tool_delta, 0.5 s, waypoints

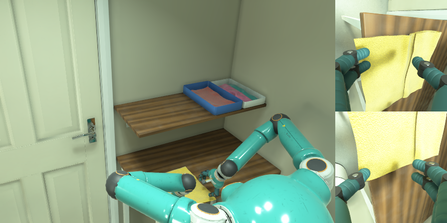R 226 1002 1171, -27 84 48, -42 -55 73, 66, tips 0 -42 146, 12 41 147, -12 41 147. L 44 1000 1071, -26 83 49, -41 -55 72, 67, tips 0 43 146, 12 -41 147, -12 -41 147. Base. Camera 1069, 2 46 89, 100 -4 0

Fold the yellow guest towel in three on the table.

R500502504501500500501t500500500i500501499m500500500 L500502504501500500499t500501500i500500500m500500500 B503500500
